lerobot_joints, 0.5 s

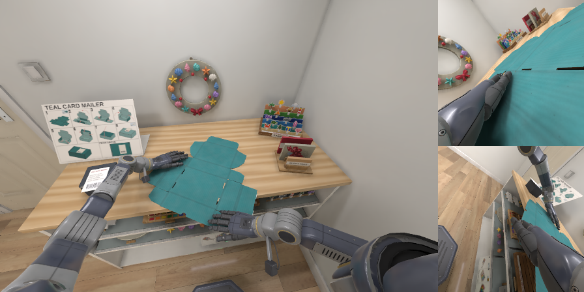R joints 88 57 -132 123 48 -38 -17, 303 -104 797, 9 6 -99, 44 89 10, 30, tips 55 104 74, 27 144 97, 5 153 102, -18 143 99, -39 121 88. L joints 22 57 -53 24 106 -58 -90, 673 148 781, 17 -30 -94, -46 82 -34, 29, tips 56 -103 75, 27 -144 97, 5 -151 105, -18 -145 97, -40 -123 85. Torso joints 561. Base. Camera 117 -13 1429, 73 -11 -67, -15 -99 0
{"right_j1.pos": 88.5, "right_j2.pos": 56.7, "right_j3.pos": -131.6, "right_j4.pos": 123.3, "right_j5.pos": 47.7, "right_j6.pos": -38.4, "right_j7.pos": -17.1, "right_grip.pos": 31, "right_thumb_x.pos": 55.2, "right_thumb_y.pos": 104.0, "right_thumb_z.pos": 74.4, "right_index_x.pos": 26.5, "right_index_y.pos": 143.6, "right_index_z.pos": 97.0, "right_middle_x.pos": 4.7, "right_middle_y.pos": 153.4, "right_middle_z.pos": 102.0, "right_ring_x.pos": -18.4, "right_ring_y.pos": 142.9, "right_ring_z.pos": 99.5, "right_little_x.pos": -39.4, "right_little_y.pos": 120.9, "right_little_z.pos": 87.9, "left_j1.pos": 21.6, "left_j2.pos": 57.4, "left_j3.pos": -52.7, "left_j4.pos": 24.2, "left_j5.pos": 105.5, "left_j6.pos": -57.9, "left_j7.pos": -89.8, "left_grip.pos": 30, "left_thumb_x.pos": 56.3, "left_thumb_y.pos": -103.3, "left_thumb_z.pos": 74.9, "left_index_x.pos": 26.6, "left_index_y.pos": -143.7, "left_index_z.pos": 96.6, "left_middle_x.pos": 5.1, "left_middle_y.pos": -151.4, "left_middle_z.pos": 104.8, "left_ring_x.pos": -17.7, "left_ring_y.pos": -145.1, "left_ring_z.pos": 97.2, "left_little_x.pos": -39.9, "left_little_y.pos": -122.8, "left_little_z.pos": 85.2, "t1.pos": 560.6, "forward.pos": 0.0, "left.pos": 0.0, "turn_left.pos": 0.0}

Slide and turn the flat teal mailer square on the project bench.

{"right_j1.pos": 92.6, "right_j2.pos": 40.1, "right_j3.pos": -134.2, "right_j4.pos": 126.2, "right_j5.pos": 17.4, "right_j6.pos": -48.8, "right_j7.pos": 9.7, "right_grip.pos": 29, "right_thumb_x.pos": 55.5, "right_thumb_y.pos": 104.5, "right_thumb_z.pos": 74.6, "right_index_x.pos": 26.5, "right_index_y.pos": 143.1, "right_index_z.pos": 97.3, "right_middle_x.pos": 4.3, "right_middle_y.pos": 152.4, "right_middle_z.pos": 102.9, "right_ring_x.pos": -17.6, "right_ring_y.pos": 144.3, "right_ring_z.pos": 97.9, "right_little_x.pos": -40.1, "right_little_y.pos": 122.1, "right_little_z.pos": 85.6, "left_j1.pos": 21.7, "left_j2.pos": 57.3, "left_j3.pos": -52.9, "left_j4.pos": 24.4, "left_j5.pos": 105.2, "left_j6.pos": -57.6, "left_j7.pos": -89.7, "left_grip.pos": 29, "left_thumb_x.pos": 55.3, "left_thumb_y.pos": -104.3, "left_thumb_z.pos": 74.0, "left_index_x.pos": 26.9, "left_index_y.pos": -143.2, "left_index_z.pos": 97.2, "left_middle_x.pos": 4.2, "left_middle_y.pos": -151.5, "left_middle_z.pos": 104.1, "left_ring_x.pos": -17.7, "left_ring_y.pos": -145.3, "left_ring_z.pos": 97.1, "left_little_x.pos": -39.9, "left_little_y.pos": -123.4, "left_little_z.pos": 85.1, "t1.pos": 561.6, "forward.pos": -0.1, "left.pos": 0.2, "turn_left.pos": 0.0}
